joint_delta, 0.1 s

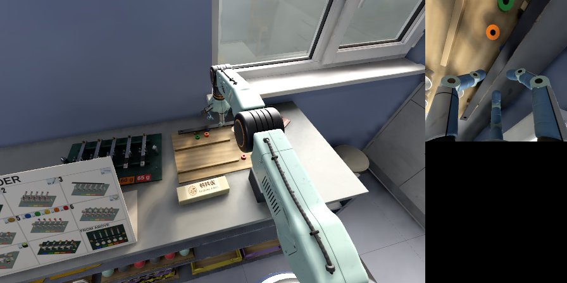R joints 2 72 26 0 71 -1, 734 -22 55, 10 -1 -99, 99 -1 10, 44, tips 0 -30 147, 26 15 147, -26 15 146. Torso joints 313. Base. Head -15 48. Camera 45 190 704, 65 -17 -74, -26 -97 0

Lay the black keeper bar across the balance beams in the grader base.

R499512502499485505498t500503500i497499500m502498500 B500500500
